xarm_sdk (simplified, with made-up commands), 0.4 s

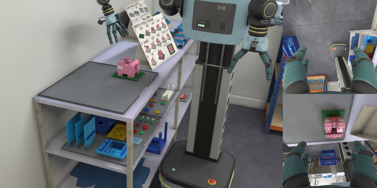R 133 -500 241, -5 41 -91, -100 -3 5, 112, tips 18 -66 131, 19 66 131, -19 66 131, -19 -66 131. L 505 236 319, 0 0 -100, 0 -100 0, 112, tips 19 66 131, 19 -66 131, -19 -66 131, -19 66 131. Base. Camera 1573 309 728, -81 -37 -45, -43 90 2
right.set_servo_cartesian([132.7, -500.0, 240.8, 177.0, 24.0, -89.5])
right.set_gripper_position(850)
right.move_thumb(18.5, -65.8, 130.8)
right.move_index(18.6, 66.0, 131.3)
right.move_middle(-18.6, 65.9, 131.3)
right.move_ring(-18.6, -65.7, 131.4)
left.set_servo_cartesian([504.7, 236.0, 319.0, 180.0, 0.1, 0.1])
left.set_gripper_position(850)
left.move_thumb(18.6, 66.1, 131.0)
left.move_index(18.6, -66.1, 131.0)
left.move_middle(-18.6, -66.1, 131.0)
left.move_ring(-18.6, 66.1, 131.0)
base.move(0.0, 0.0, 0.0)

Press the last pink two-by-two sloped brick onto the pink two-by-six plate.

finish()
